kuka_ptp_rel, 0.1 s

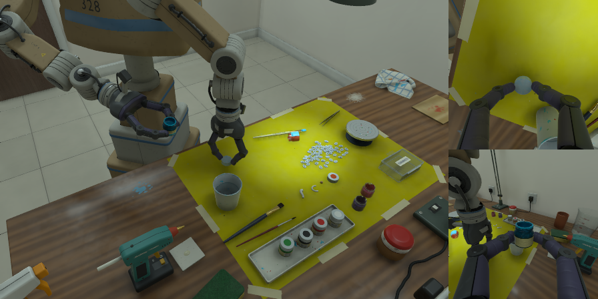R joints 67 -12 -94 63 -1 -3 157, 425 282 962, 25 94 -21, 97 -26 1, 23, tips 0 -19 145, 0 20 146. L joints 103 -12 129 112 52 -3 71, 326 399 796, 0 0 -100, 25 97 0, 25, tips 0 21 145, 0 -21 146. Torso joints 474. Camera 923 525 1396, -71 -16 -68, -23 97 1

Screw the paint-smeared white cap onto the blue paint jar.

R: PTP_REL {A1 0.00, A2 -0.03, A3 0.00, A4 -0.07, A5 -0.01, A6 0.03, A7 0.00}
R: GRIP(8.0)
L: PTP_REL {A1 3.54, A2 -1.01, A3 -0.95, A4 0.04, A5 1.28, A6 4.14, A7 3.27}
L: GRIP(10.4)
